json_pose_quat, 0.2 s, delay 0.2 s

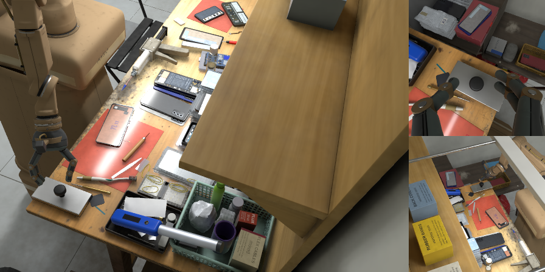R 266 -383 98, 30 -55 -78, -88 -47 0, 50, tips 0 -33 122, 10 32 123, -10 31 123. Camera 685 -727 904, -12 61 -79, 94 33 11
{"arm": {"position": [0.266, -0.383, 0.098], "rotation": [0.171, 0.809, -0.484, 0.286], "gripper": 0.050, "thumb": [0.000, -0.033, 0.122], "index": [0.010, 0.032, 0.123], "middle": [-0.010, 0.031, 0.123]}}

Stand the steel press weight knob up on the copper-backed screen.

{"arm": {"position": [0.268, -0.382, 0.095], "middle": [-0.010, 0.032, 0.123]}}
